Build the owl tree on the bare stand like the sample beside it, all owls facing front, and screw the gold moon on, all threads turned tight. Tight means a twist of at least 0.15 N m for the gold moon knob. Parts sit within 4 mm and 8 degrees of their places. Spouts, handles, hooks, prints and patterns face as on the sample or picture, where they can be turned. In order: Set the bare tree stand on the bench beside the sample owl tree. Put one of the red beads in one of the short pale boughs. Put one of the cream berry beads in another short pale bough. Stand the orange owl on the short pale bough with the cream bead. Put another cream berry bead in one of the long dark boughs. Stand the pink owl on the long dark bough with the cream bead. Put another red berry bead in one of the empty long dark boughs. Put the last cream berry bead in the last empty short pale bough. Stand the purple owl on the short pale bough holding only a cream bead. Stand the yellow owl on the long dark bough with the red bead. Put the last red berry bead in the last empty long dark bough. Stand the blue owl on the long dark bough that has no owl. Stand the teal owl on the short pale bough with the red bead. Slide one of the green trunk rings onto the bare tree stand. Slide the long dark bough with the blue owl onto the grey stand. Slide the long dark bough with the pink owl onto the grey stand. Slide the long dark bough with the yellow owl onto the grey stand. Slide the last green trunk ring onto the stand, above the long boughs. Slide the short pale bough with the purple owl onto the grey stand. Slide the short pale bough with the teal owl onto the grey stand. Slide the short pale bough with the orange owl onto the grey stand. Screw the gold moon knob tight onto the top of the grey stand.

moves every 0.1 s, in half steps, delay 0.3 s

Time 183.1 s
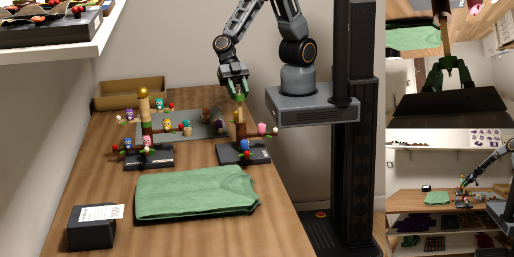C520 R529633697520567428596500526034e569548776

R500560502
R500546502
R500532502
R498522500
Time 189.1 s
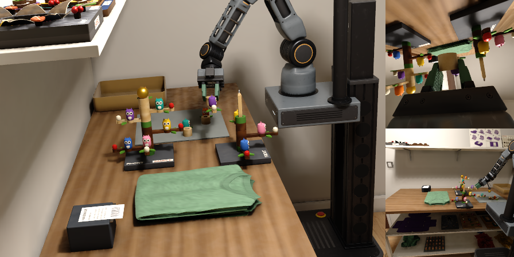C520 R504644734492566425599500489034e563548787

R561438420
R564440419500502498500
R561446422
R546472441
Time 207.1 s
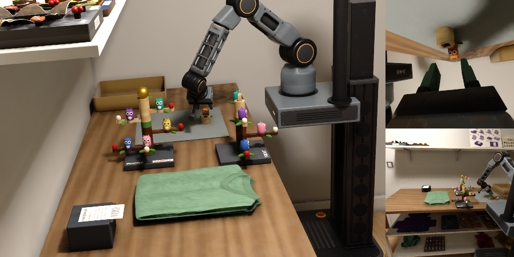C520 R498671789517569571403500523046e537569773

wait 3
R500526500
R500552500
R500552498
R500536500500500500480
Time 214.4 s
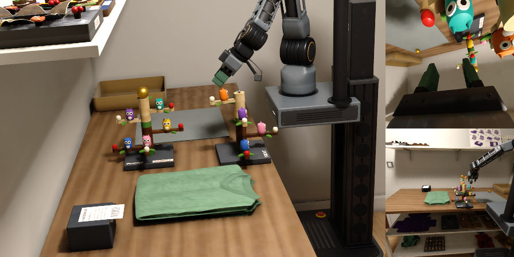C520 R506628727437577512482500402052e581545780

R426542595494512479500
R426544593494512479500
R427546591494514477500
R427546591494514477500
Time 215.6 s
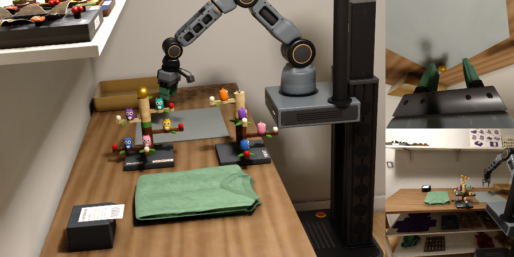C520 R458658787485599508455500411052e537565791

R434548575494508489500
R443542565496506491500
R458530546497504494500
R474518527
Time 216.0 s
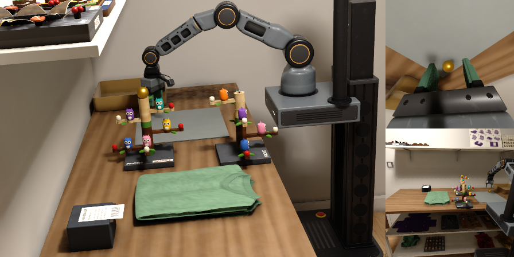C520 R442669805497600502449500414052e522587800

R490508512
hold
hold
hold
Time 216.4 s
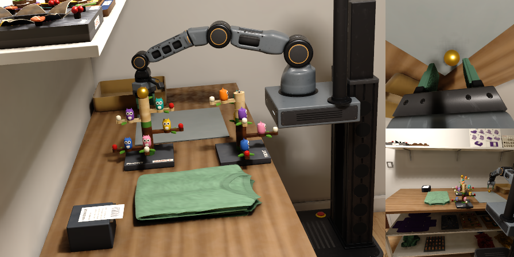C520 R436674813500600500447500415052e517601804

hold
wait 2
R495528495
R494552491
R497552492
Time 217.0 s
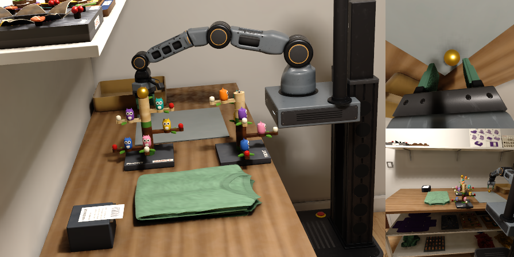C520 R436674813500600500447500415052e517601804

R498532498500500500477
R500516500
R500506500
hold
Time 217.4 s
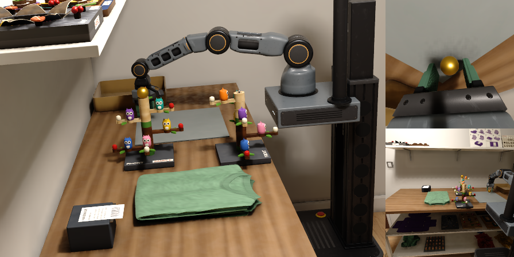C520 R435683811500600500447500415052e515608804

hold
hold
hold
hold
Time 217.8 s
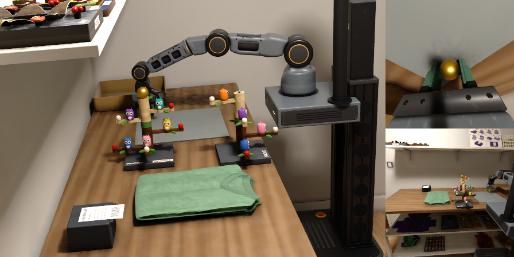C520 R435684811500600500447500415038e515609804

R508470490500484500500
R522440476500466500500
R544432453500450500500
R561444434500436500500
R573448422500422500500
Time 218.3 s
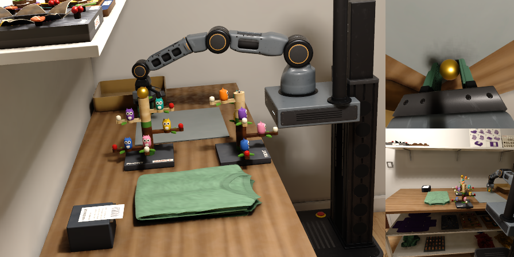C520 R437678809500600500458500409038e517600802

R578450417500412498500
R576452417500406498500
R573456420500402498500
R571458424500402498500
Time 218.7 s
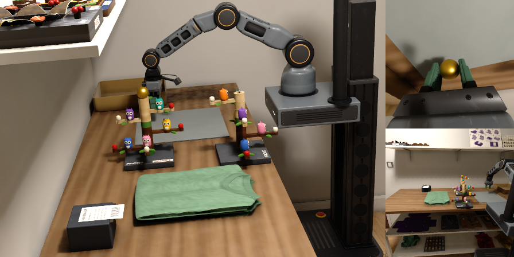C520 R452666793500600500514500401038e528577795

R568458427500402500500
R564460429500402500500
R563462432500404498500
R561462432500404498500
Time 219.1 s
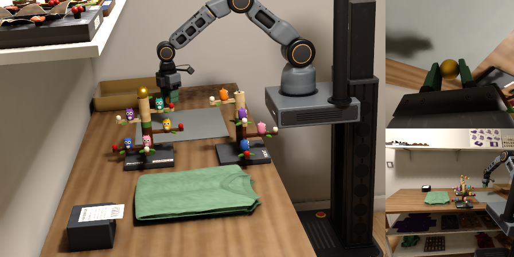C520 R468657776500600500577501436038e540563788

R561462432500404500500
R558464430500404500500
R556464429500402498500
R556464427500402498500
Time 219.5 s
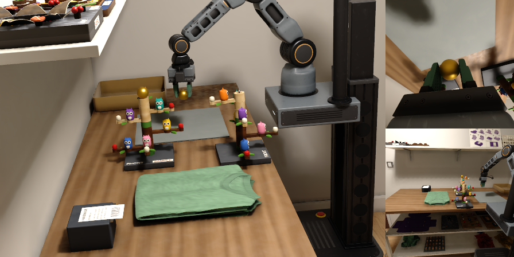C520 R480649763500600500600500495038e549557784

R555464425498404500500
R557464422500404500500
R556464419500404498500
R558462416500404498500
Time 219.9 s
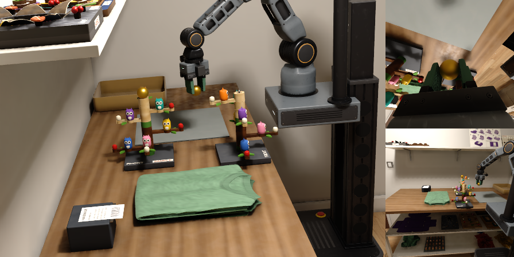C520 R494640745500600500571500571038e561551780

R559460414498404500500
R565458409498404500500
R568458404500408498500
R567456402500416498500
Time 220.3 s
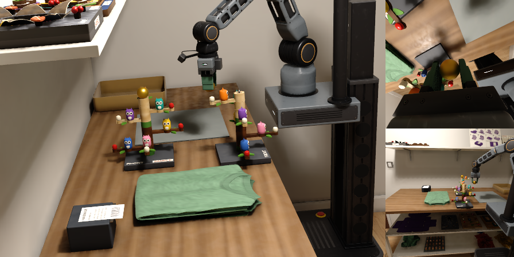C520 R507632727500600500505500600038e568549776

R566458407500426500500
R554468427498448500500
R535478449498468498500
R516488475500486498500
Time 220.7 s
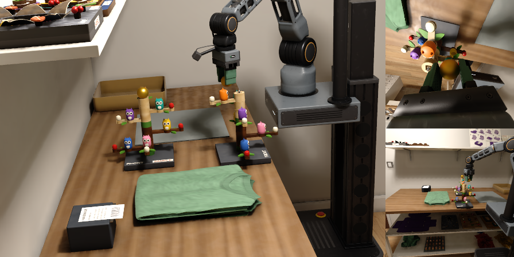C520 R522622706500600501444499583038e573549770

R504496491
R500500500500500500500
hold
hold
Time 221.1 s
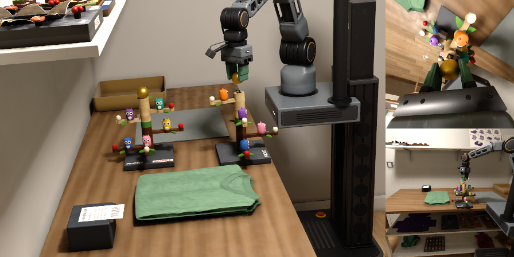C520 R527619699500600500432500573038e573550767

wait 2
R500518502
R503534506
R503530504
R502518502
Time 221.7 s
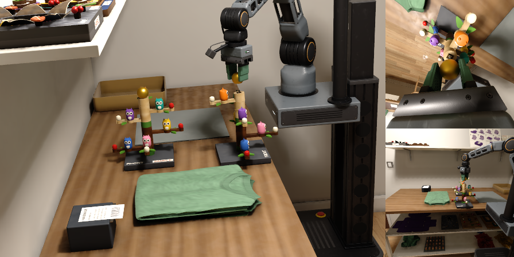C520 R527619699500600500432500573038e573550768

R500512500
R500512500
hold
hold
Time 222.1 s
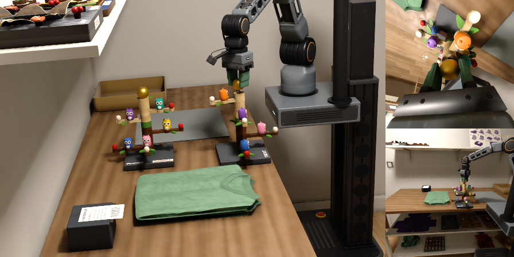C520 R528626700500600500432500573038e573550767

hold
R500502500500546500500
R500506500500592500500
R500504500500608500500
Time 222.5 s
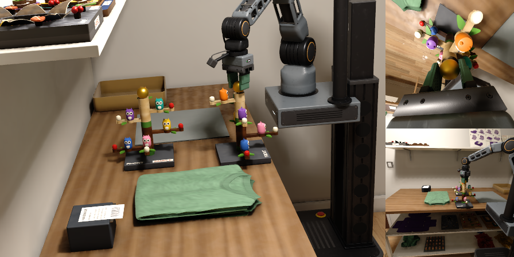C520 R528627700500600500432500573038e573551767

R498504500500610500500
R498504500500608500500
R498504500500610500500
R498504500500610500500
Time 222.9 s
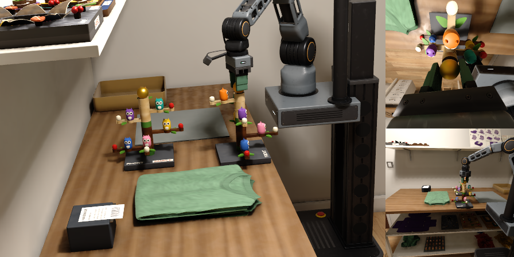C520 R528627700500600500491500600038e573551766

R498504500500610500500
R498504500500610500500
R498504502500610500500
R498504502500608498500
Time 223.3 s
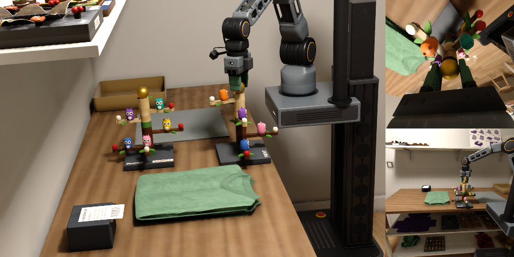C520 R528627700500600500559500580038e573551766

R498504502500610498500
R498504502502610500500
R498504502502608498500
R498504502502610498500
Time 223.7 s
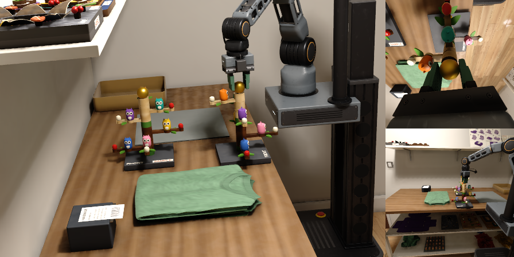C520 R528627699500600499600500500038e573551767

R498504502500610498500
R498504502500610498500
R498504502500610498500
R498504502500610500500
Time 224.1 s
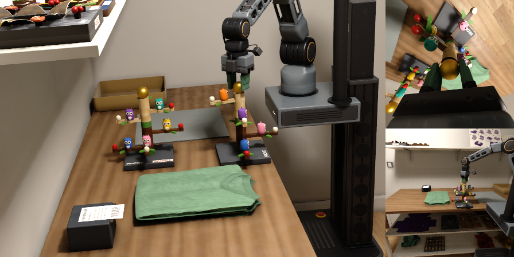C520 R528627699500600500567500426038e573551766

R498504502500610500500
R498504502500610500500
R498504502500608500500
R500504502500610500500
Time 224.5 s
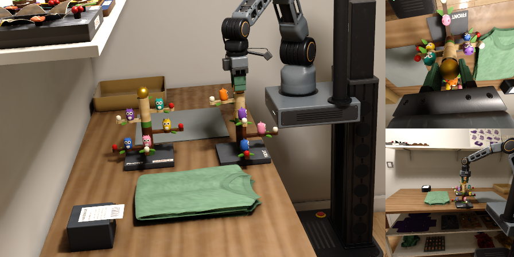C520 R528627700500600500501500400038e573551766

R500504502500612500500
R500504502500610500500
R500504502500610500500
R500504502500610498500
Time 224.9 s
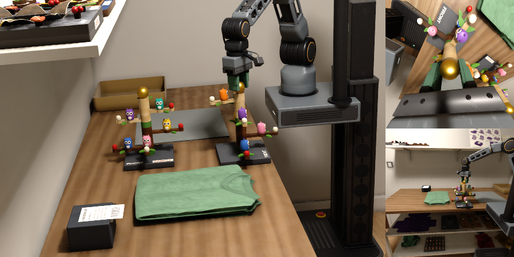C520 R528627700500600500420500440038e573551767

R500504502500602498500
R498504502502564500500
R498504502502522500500
hold
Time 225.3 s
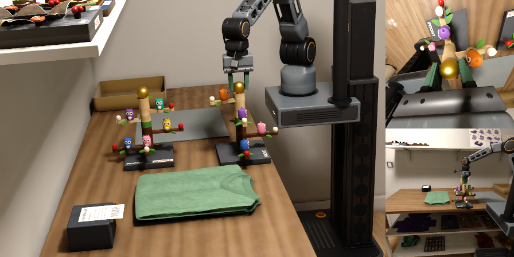C520 R528628700500600500402500518038e573550767

hold
R498504502500500500510
R498504502500500498506
hold
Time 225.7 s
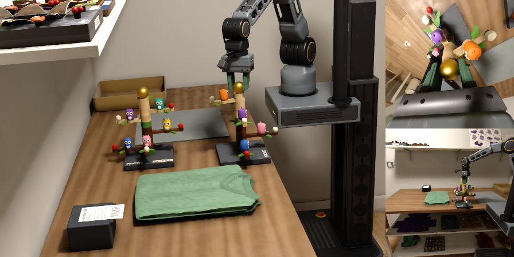C520 R528628700500600500407500536038e573551767

hold
R500500500500492500500
R500498498500450502500
R500496498500406502500
R500498500500386500500
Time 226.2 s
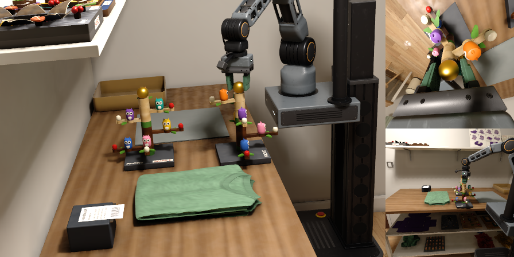C520 R528628700501600500407501536044e572551767

R500500500500384500500
R500500500500384500500
R500500500500382500500
R500500500500384500500
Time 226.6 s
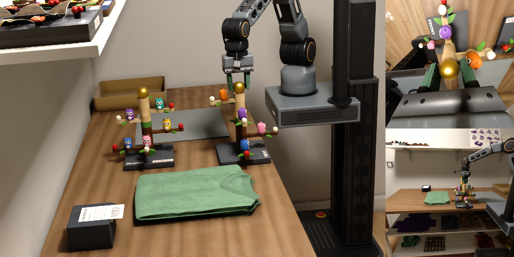C520 R528628700500600500405500468044e573551766

R500500500500384500500
R500500500500384500500
R500500500500382498500
R500500500500382498500
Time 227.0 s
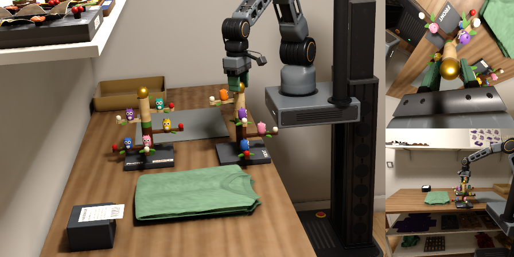C520 R528628700500600500455500411044e573551766

R500500500500382500500
R500500502498382500500
R500500502498382500500
R498500500500382500500
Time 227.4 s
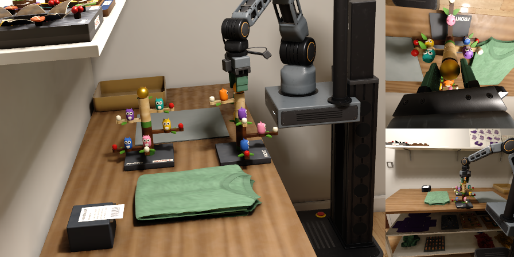C520 R528628700500600500551500414044e572551766

R500500500500382502500
R500500500500384500500
R500498500500382500500
R500500500498384500500
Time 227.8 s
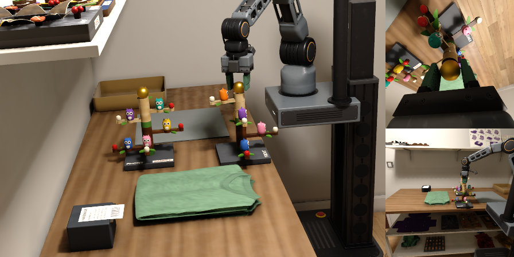C520 R527628700500600500599500486044e572551766

R500500500498382500500
R500500500500382500500
R500500500500384500500
R500500500500384500500
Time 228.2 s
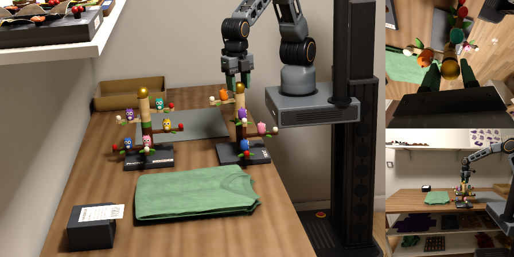C520 R528628700500600500573500568044e572551766

R500500502498392500492
R500500500498432500500
R500500500500476500500
hold
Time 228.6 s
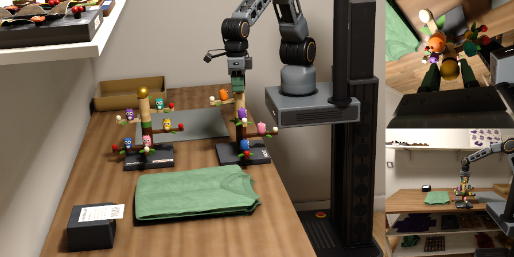C520 R528628700500600500495500600044e572551766

R500500500500500500492
hold
R500500502500508500500
R500500502500550500492
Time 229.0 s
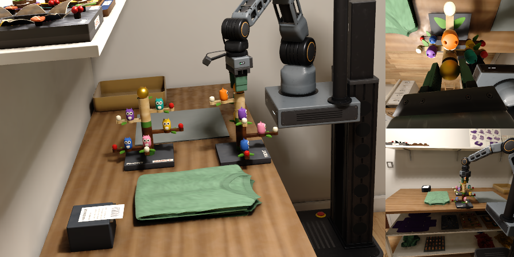C520 R528628700500600500474500597039e572551766

R500500502500594500500
R500500502500614500500
R500500502502618500500
R500500502502618500500
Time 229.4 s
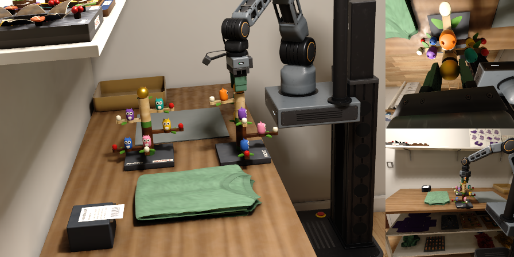C520 R528628700500600500500500600038e573551766

R500500502502616500500
R500500500502616500500
R500500500500618498500
R498500500500618498500
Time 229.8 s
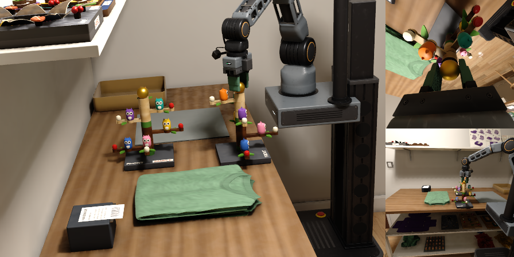C520 R528628700500600500578500563038e573551767

R498500500500616498500
R498500500500618498500
R498500500500618498500
R498500500500616498500
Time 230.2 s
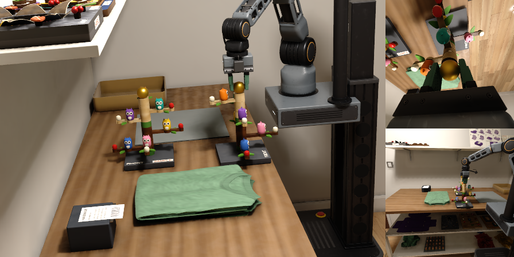C520 R528628700500600500598500479038e573551766

R498500500500618500500
R498500500500618500500
R498500500500618500500
R498500502500618500500
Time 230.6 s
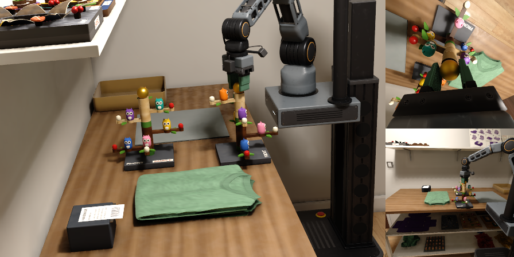C520 R528628700500600500546500411038e573551766

R498500502500618500500
R498500502500616500500
R498500502500618500500
R498500502502618500500
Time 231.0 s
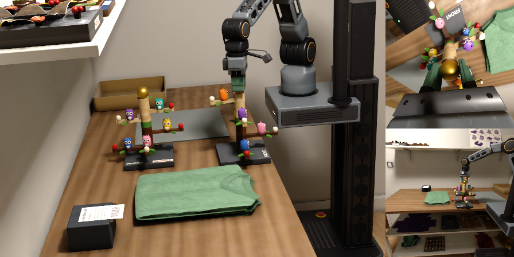C520 R528628700500600500459500409038e573551766

R498500502502618500500
R498500502500616500500
R498500502500608500500
R498500502500568498500
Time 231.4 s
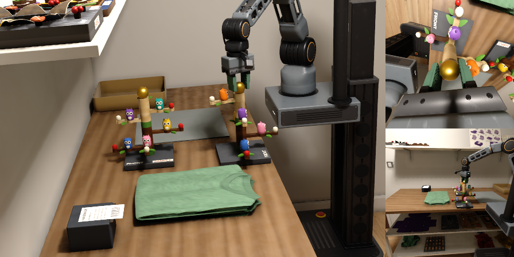C520 R528628699500600500403500474038e573551766

R498500502500524498500
hold
hold
R498500502500498500510
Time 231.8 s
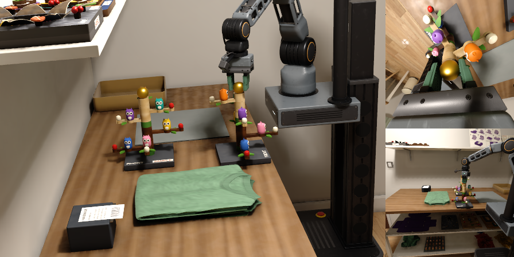C520 R528628700500600500407500536038e573551766

R498500502500498500506
hold
hold
R500500500500492500500
R500500500500450500500
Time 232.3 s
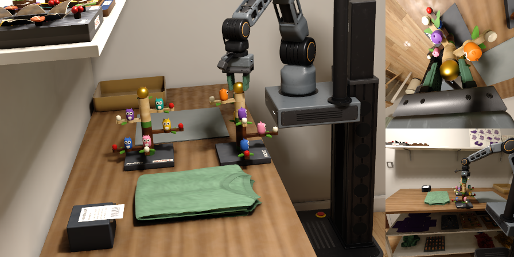C520 R528628700500600500407500536045e572551766

R500500500500406500500
R500500500500388500500
R500500500500384500500
R500500500500382500500
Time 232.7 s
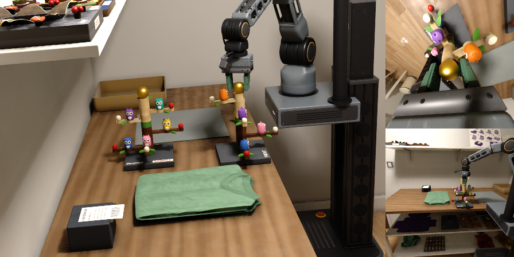C520 R527628700500600500402500521044e572551766

R500500500500382500500
R500500500500384500500
R500500500500384500500
R500500500500384500500
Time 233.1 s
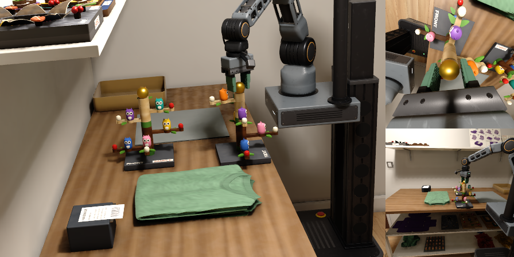C520 R527628700500600500428500430044e572551766

R500500500498382500500
R500498500498382500500
R500498502500382500500
R500500502500382500500
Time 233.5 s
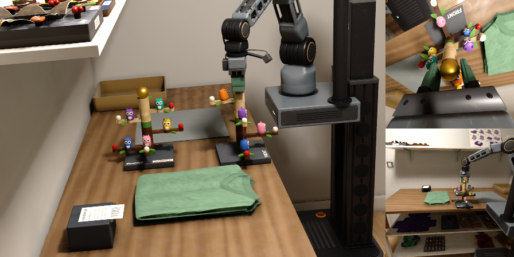C520 R528628700500600500509500400044e572551766

R500500500500384500500
R500500500500384500500
R500500500500384500500
R500500500500382500500
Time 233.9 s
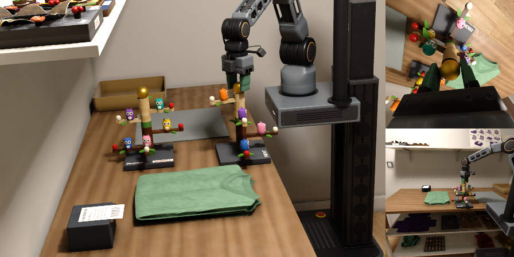C520 R528628700500600500583500445044e572551766

R500500500498382500500
R500500500498384500500
R500500500500384502500
R500500500500382502500
